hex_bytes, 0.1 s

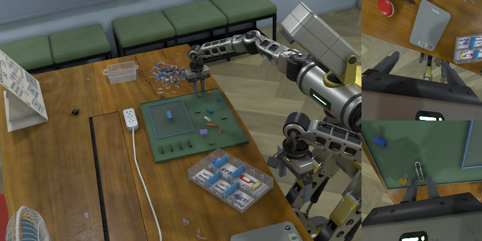R -36 1209 1961, 0 100 0, -95 0 -33, 25. L 226 957 995, 0 100 0, -37 0 93, 110. Base. Camera 1238, -6 57 82, 99 10 0

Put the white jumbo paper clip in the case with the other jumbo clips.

7FF7FD808800800800C6D800800800800800800000800800800
